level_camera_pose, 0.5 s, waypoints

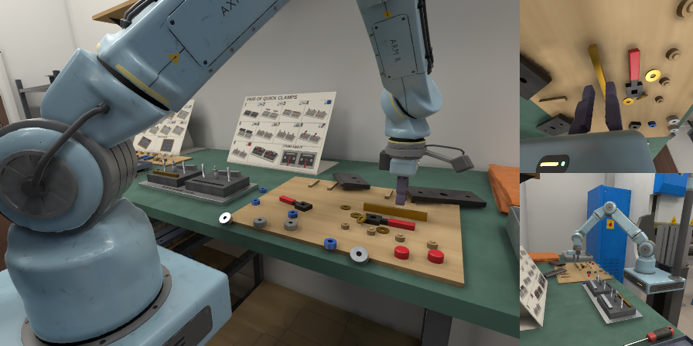R 273 215 510, 0 100 1, -55 1 -83, 17. Base. Camera 267, -2 28 96, 100 6 0
R568554377500600501445501417017 B500500500

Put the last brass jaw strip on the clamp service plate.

R566557379501600500444501417017
